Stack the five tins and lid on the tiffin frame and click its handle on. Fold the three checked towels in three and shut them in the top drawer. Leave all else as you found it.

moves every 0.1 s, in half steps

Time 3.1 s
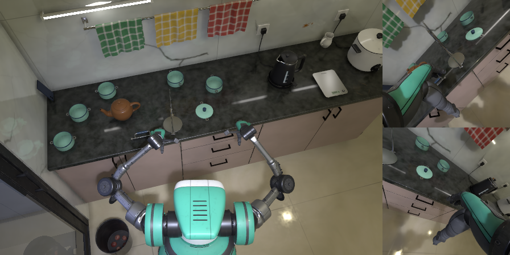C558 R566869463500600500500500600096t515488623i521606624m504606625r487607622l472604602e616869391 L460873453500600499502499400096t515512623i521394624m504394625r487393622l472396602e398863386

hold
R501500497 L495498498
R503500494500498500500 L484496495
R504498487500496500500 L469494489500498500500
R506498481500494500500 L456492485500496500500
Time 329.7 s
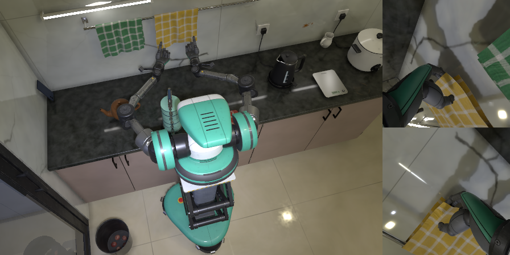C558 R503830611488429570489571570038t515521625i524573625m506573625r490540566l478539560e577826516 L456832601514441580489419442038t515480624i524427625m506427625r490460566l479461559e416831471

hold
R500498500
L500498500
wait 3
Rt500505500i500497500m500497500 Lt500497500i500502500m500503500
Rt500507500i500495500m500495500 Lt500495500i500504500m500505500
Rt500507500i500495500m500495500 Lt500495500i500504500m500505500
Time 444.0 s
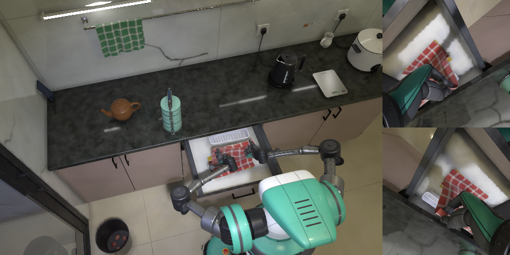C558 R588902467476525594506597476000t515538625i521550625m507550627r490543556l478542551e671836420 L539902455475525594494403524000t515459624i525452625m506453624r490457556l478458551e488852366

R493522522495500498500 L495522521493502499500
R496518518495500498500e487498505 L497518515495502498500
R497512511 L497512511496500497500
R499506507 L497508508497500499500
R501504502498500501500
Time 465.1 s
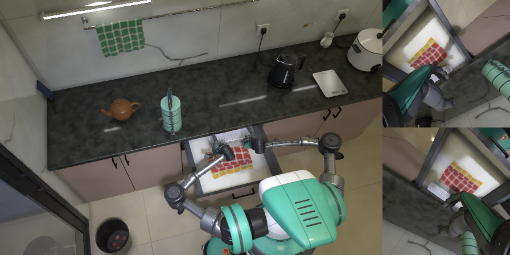C558 R581870469482523596505597478052t514513625i524580625m506581625r490540566l478540559e666822422 L531871457476524594494403523052t515487624i524420625m506420625r490460566l479461560e482839364

R477420534518500504500 L483420536519500506500
R478422536519500501500e483464502 L483420536519500506500
R478422536519502501500 L484420538518500504500
R477420534518502504500 L484420538518500504500
R477420534518502504500 L484422538518500504500
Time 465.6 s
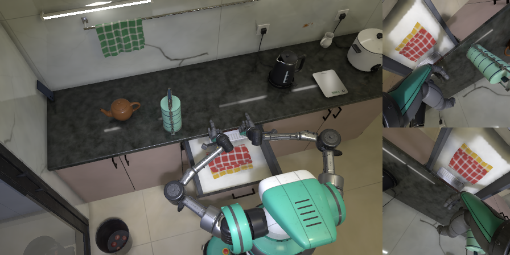C558 R574849478482506598502600494052t514513625i524580625m506581625r490540566l478540559e661814423 L526849467475507597498400506052t515487624i524420625m506420625r490460566l479461560e482833367

R480420535520502503500 L483420536518500504500
R480420535520502503500 L484420535518500504500
R479420533520500503500 L484422535519500506500
R480428531517500502500 L485428532518500504500
R483438529514500502500 L486438530515500503500
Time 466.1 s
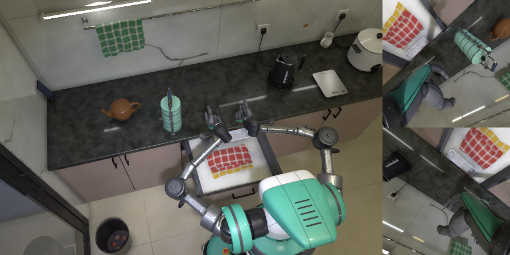C558 R569828488484489598499599511052t514513625i524580625m506581625r490540566l478540559e655808422 L522828477475490596502400490052t515487624i524420625m506420625r490460566l479461560e484828369

R487450523513500502500 L488450524513500502500
R489460517510500502500 L491460518508502503500e502482504
R492472511505500502500 L495472512505500502500
R495482507503500501500 L497482506505500502500
R499492503503500501500 L499490503
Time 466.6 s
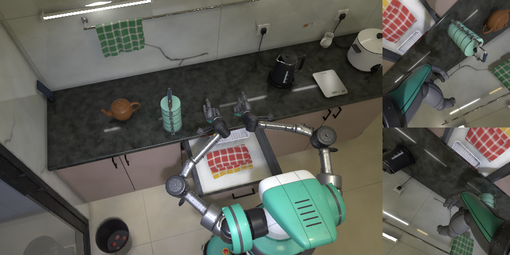C558 R567820492484483597498599517052t514513625i524580625m506581625r490540566l478540559e652806422 L520820481476483596504401484052t515487624i524420625m506420625r490460566l479461560e485825371

hold
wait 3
R500498500
R499488498e497496499 L500490500e503496501
R501470497e497494499 L501472497e506486499
R501454497e498486496 L501454497e507470496
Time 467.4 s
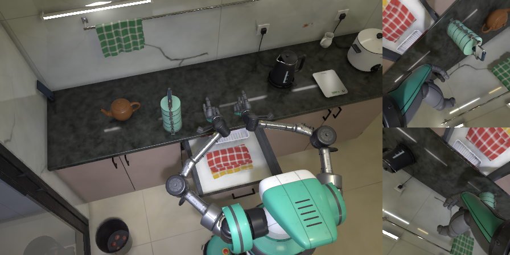C558 R567817492484483597498598517052t514513625i524580625m506581625r490540566l478540559e652805422 L520817481476483596504401484052t515487624i524420625m506420625r490460566l479461560e486823371

R501446497e495480496 L501444497e508460498
R501452497e494480497 L501452497e508466498
R500458500e495478496 L502458499e508466498
R498458501e495472496 L501458502e507460496
R498458501e495472496 L499456503e505460497
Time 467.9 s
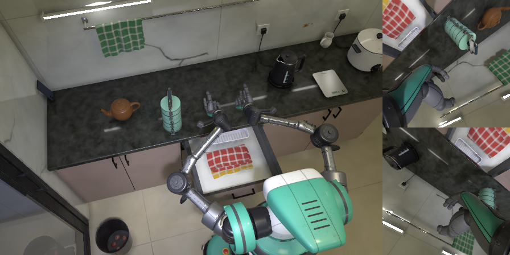C558 R567803491484483597498599517052t514513625i524580625m506581625r490540566l478540559e651799421 L520804480476483596504401484052t515487624i524420625m506420625r490460566l479461560e488813370

R498462501e496478497 L498464501e505466497
R500472500e496484497 L500472500e504470495
R500480500e499488498 L500480500e503476496
R500496500e497502499 Le501492497
hold
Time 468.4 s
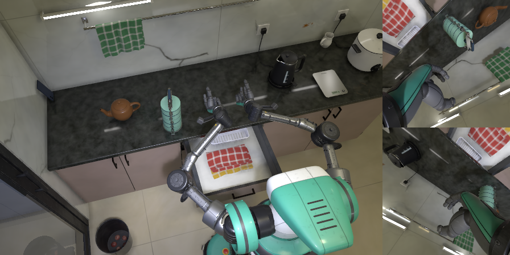C558 R567797491484483597498598517052t514513625i524580625m506581625r490540566l478540559e650795420 L520797480476483596504401484052t515487624i524420625m506420625r490460566l479461560e489806369

hold
hold
hold
R502496499 B500501500
B501506500
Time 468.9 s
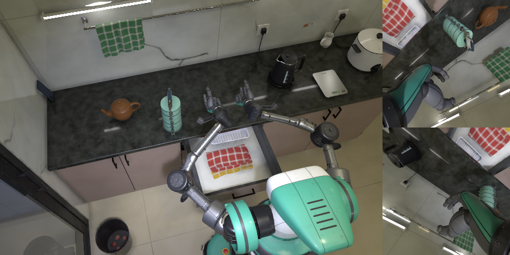C558 R567797492484483597498598517052t514513625i524580625m506581625r490540566l478540559e650796420 L520797480476483596504401484052t515487624i524420625m506420625r490460566l479461560e488807370

B503514500
L494500501 B505522500
B507530500
B509538500
B510545499
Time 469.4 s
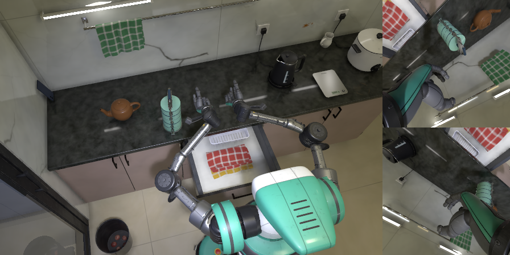C558 R551797491484483597497598517052t514513625i524580625m506581625r490540566l478540559e636795420 L505797480476483596504401484052t515487624i524420625m506420625r490460566l479461560e475807369

B512551499
B513556500
B514561500
B515564499
B516567499
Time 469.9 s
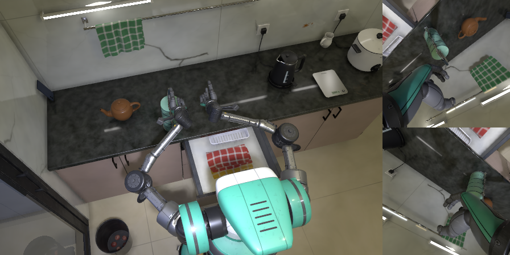C558 R519797491485483597498598517052t514513625i524580625m506581625r490540566l478540559e605795419 L472797480476483596504401484052t515487624i524420625m506420625r490460566l479461560e444807369

B515568500
B515568500
B516567500
B516566499
B514563499
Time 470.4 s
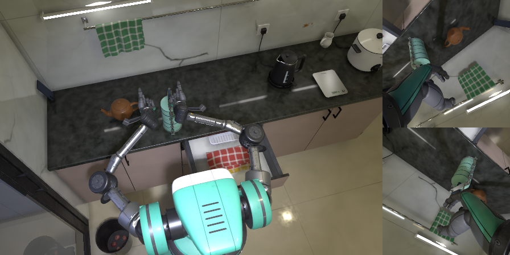C558 R482797490485483597498598517052t514513625i524580625m506581625r490540566l478540559e568795418 L435797479477483596504401484052t515487624i524420625m506420625r490460566l479461560e407807368

B513559500
B513554500
B512548500
B509541500
B507534500
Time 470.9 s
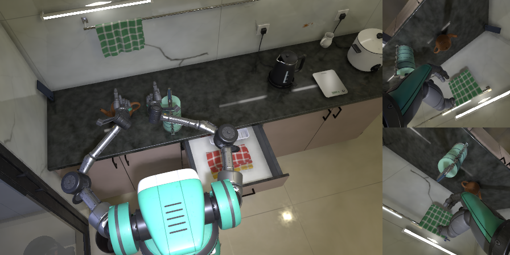C558 R454797490485483597498599517052t514513625i524580625m506581625r490540566l478540559e540795418 L408798479477483596504401484052t515487624i524420625m506420625r490460566l479461560e379807368

B506526499
B505518499
B502510500
hold
hold
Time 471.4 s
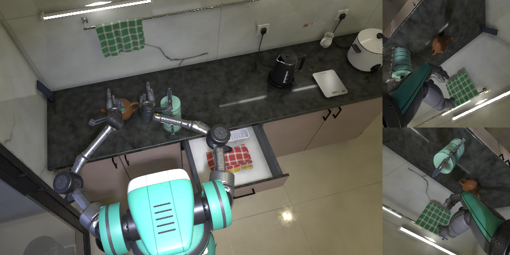C558 R448797489485483597498598517052t514513625i524580625m506581625r490540566l478540559e531795417 L402797479477483596504401484052t515487624i524420625m506420625r490460566l479461560e370807368

hold
hold
R496500500
hold
hold
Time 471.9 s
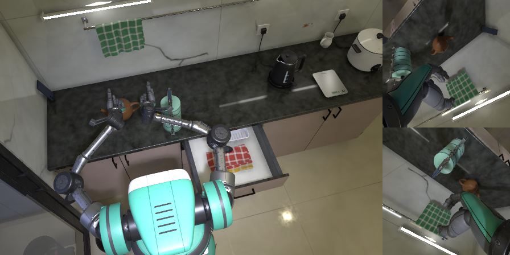C558 R448797489485483597498598517052t514513625i524580625m506581625r490540566l478540559e531795417 L402797479477483596504401484052t515487624i524420625m506420625r490460566l479461560e370807368

hold
hold
Re502484499
Re505462497 Le500500500
Re510446493
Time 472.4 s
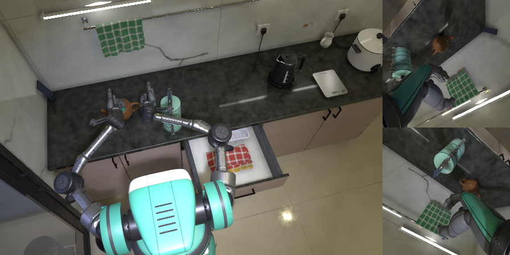C558 R448797489485482597498598517052t514513625i524580625m506581625r490540566l478540559e532792417 L402797479477483596504401484052t515487624i524420625m506420625r490460566l479461560e370806368

Re504444491
Re504438487
Re501438484
R502498499e495440482
Re495458487
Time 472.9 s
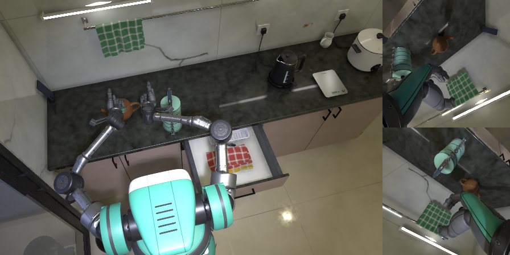C558 R449797489485482597498598518052t514513625i524580625m506581625r490540566l478540559e532776414 L402797479477483596504401484052t515487624i524420625m506420625r490460566l479461560e370807368

hold
R500500500
hold
hold
hold
B502500500
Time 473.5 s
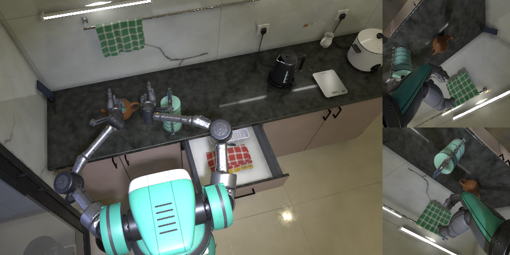C558 R449797489484483597498598517052t514513625i524580625m506581625r490540566l478540559e532774413 L402797479477483596504401484052t515487624i524420625m506420625r490460566l479461560e370806368

B506500500
B510500500
B514500500
B518500501
B522500501
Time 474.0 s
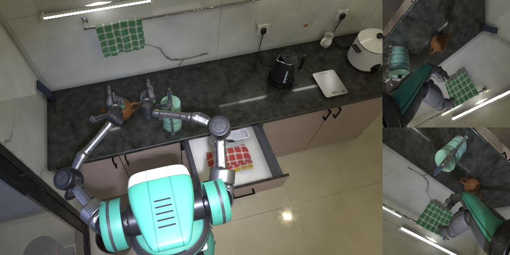C558 R447797495484483597498598517052t514513625i524580625m506581625r490540566l478540559e530774419 L401797484477483596504401484052t515487624i524420625m506420625r490460566l479461560e368806374

B526500500
B529500500
B532500501
B535500501
B537500501
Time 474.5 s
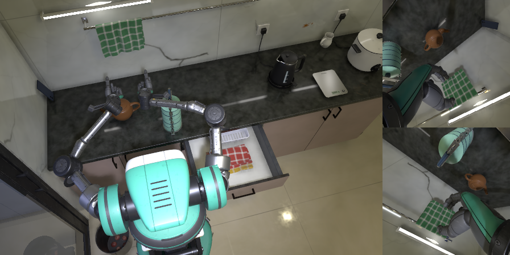C558 R443797510484483597498598517052t514513625i524580625m506581625r490540566l478540559e526774435 L396797499476483596504401484052t515487624i524420625m506420625r490460566l479461560e364806389

B538500501
B539499500
B540499500
B540500501
B540500501
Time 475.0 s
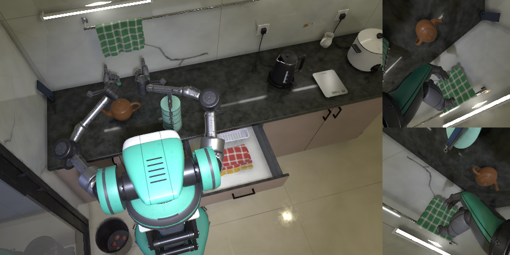C558 R438797531484483597498598517052t514513625i524580625m506581625r490540566l478540559e521774455 L391797520476483596504401484052t515487624i524420625m506420625r490460566l479461560e359806409

B539500501
B538500501
B536500500
B533500500
B530500501
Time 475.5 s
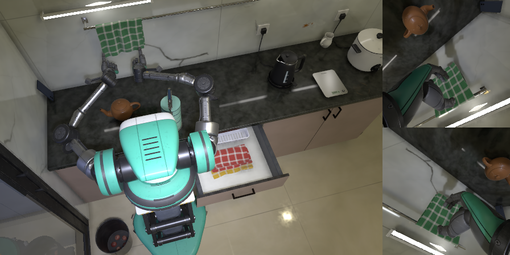C558 R432797550484483597498599517052t514513625i524580625m506581625r490540566l478540559e516774474 L386797539476483596504401484052t515487624i524420625m506420625r490460566l479461560e355806428

B528499501
B525499500
B521500500
B517500500
B512500501
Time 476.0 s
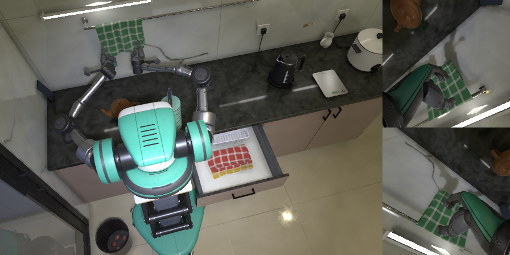C558 R429797563484483597498599517052t514513625i524580625m506581625r490540566l478540559e513774486 L383797552476483596504401484052t515487624i524420625m506420625r490460566l479461560e352806440

B508500501
hold
hold
hold
hold
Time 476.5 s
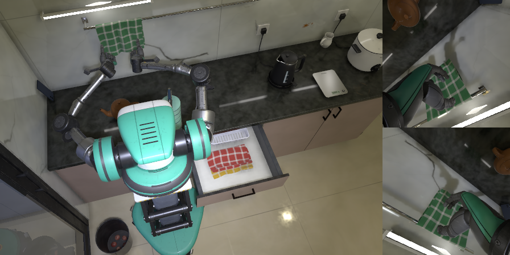C558 R428797564483483597498598517052t514513625i524580625m506581625r490540566l478540559e512774488 L382797553476483595504401484052t515487624i524420625m506420625r490460566l479461560e351806442

hold
hold
R498504505 L498504505
R497508511 L497510511503500501500
R496514518503500501500 L496518518505500502500
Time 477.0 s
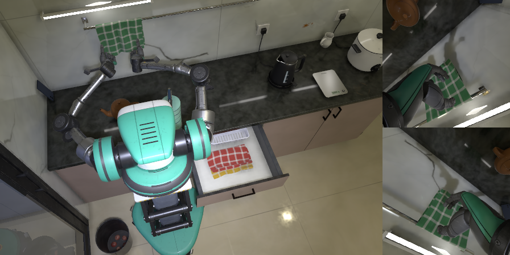C558 R428798565483483597498598517052t514513625i524580625m506581625r490540566l478540559e512774489 L382798554476482595504402483052t515487624i524420625m506420625r490460566l479461560e351807442

R493518526504500500500 L493524526505500502500
R492524536505500502500 L491530534507500501500
R488532542505500502500 L487538540510500502500
R487536545505500502500 L488544542510500502500
R489538544505500502500 L487546540509500504500
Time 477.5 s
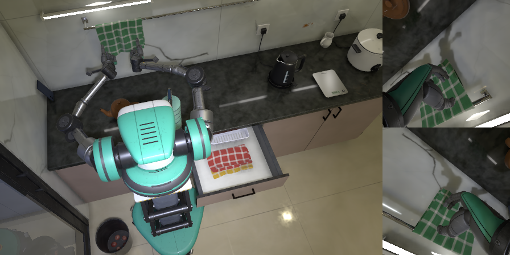C558 R425805575484478596497598522052t514513625i524580625m506581625r490540566l478540559e506780490 L379807563476475594506403476052t515487624i524420625m506420625r490460566l479461560e354812444

R491544539505500502500 L489552535509500504500
R492548533505500502500 L492554531510500502500
R494552528504500500500 L495558525510500502500
R494554523504500500500 L497560520508500503500
R496552518504500500500 L496556513505500502500
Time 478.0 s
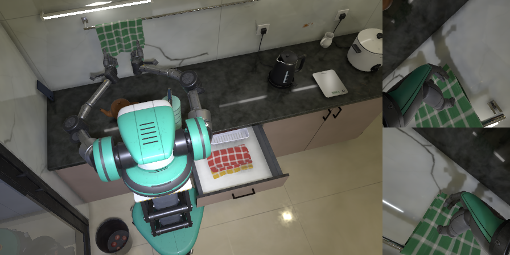C558 R423818584485474595496597526052t514513625i524580625m506581625r490540566l478540559e499790491 L377821571476467591508406468052t515487624i524420625m506420625r490460566l479461560e359819446

R496546513504498500500 L497550511505502502500
R498536510 L497540506505500502500
R498528505503500501500 L498532505505500502500
R500520504 L500520504
R499512503 L501512502
